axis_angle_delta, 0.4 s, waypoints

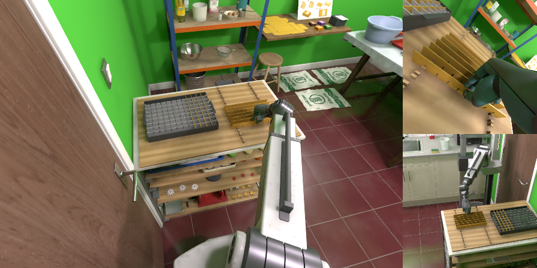R 682 -252 927, 7 0 -100, 100 6 7, 0, tips 15 41 122, 23 55 121, 6 55 123, -8 30 72, -17 31 64. Base. Head -10 50. Camera 29 157 1673, 63 -11 -77, -17 -99 0

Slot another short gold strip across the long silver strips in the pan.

position: 0.0 0.0 1.9; thumb: 0.2 1.4 -0.6; index: -0.1 -0.7 -0.2; middle: -0.1 -0.8 -0.3; ring: 0.0 -0.1 -0.5; little: 0.1 0.0 -0.3
base: 0.0 0.0 0.0
